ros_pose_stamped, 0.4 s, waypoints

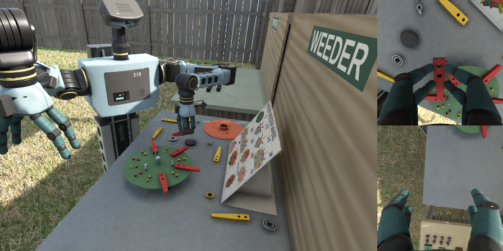R 525 -357 359, 0 0 -100, 64 77 0, 112, tips 19 -66 131, 19 66 131, -19 66 131, -19 -66 131. L 315 165 144, 0 1 -100, 96 -27 0, 16, tips 19 14 131, 19 -18 131, -19 -16 131, -19 15 130. Base. Camera 1018 -340 619, -71 53 -46, 58 81 3
right_pose: {position: {x: 0.5248, y: -0.3572, z: 0.3589}, orientation: {x: -0.342, y: -0.940, z: 0.002, w: 0.001}}
right_gripper: {position: 0.1117}
right_thumb: {thumb_x: 0.0186, thumb_y: -0.0659, thumb_z: 0.1311}
right_index: {index_x: 0.0186, index_y: 0.0657, index_z: 0.1312}
right_middle: {middle_x: -0.0186, middle_y: 0.0657, middle_z: 0.1312}
right_ring: {ring_x: -0.0186, ring_y: -0.0657, ring_z: 0.1312}
left_pose: {position: {x: 0.3147, y: 0.1648, z: 0.1444}, orientation: {x: -0.797, y: -0.604, z: -0.004, w: 0.003}}
left_gripper: {position: 0.0165}
left_thumb: {thumb_x: 0.0189, thumb_y: 0.0143, thumb_z: 0.1306}
left_index: {index_x: 0.0186, index_y: -0.0183, index_z: 0.1312}
left_middle: {middle_x: -0.0186, middle_y: -0.0162, middle_z: 0.1308}
left_ring: {ring_x: -0.0186, ring_y: 0.0151, ring_z: 0.1303}
base: {forward: 0.0000, left: 0.0000, turn_left: 0.000}

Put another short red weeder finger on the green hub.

right_pose: {position: {x: 0.5245, y: -0.3575, z: 0.3590}, orientation: {x: -0.342, y: -0.940, z: 0.002, w: 0.001}}
left_pose: {position: {x: 0.2825, y: 0.0560, z: 0.1341}, orientation: {x: -0.872, y: -0.490, z: 0.001, w: 0.002}}
left_gripper: {position: 0.0019}
left_thumb: {thumb_x: 0.0189, thumb_y: 0.0037, thumb_z: 0.1261}
left_index: {index_x: 0.0186, index_y: 0.0006, index_z: 0.1232}
left_middle: {middle_x: -0.0186, middle_y: -0.0004, middle_z: 0.1244}
left_ring: {ring_x: -0.0186, ring_y: 0.0005, ring_z: 0.1242}
base: {forward: 0.0001, left: -0.0002, turn_left: 0.000}
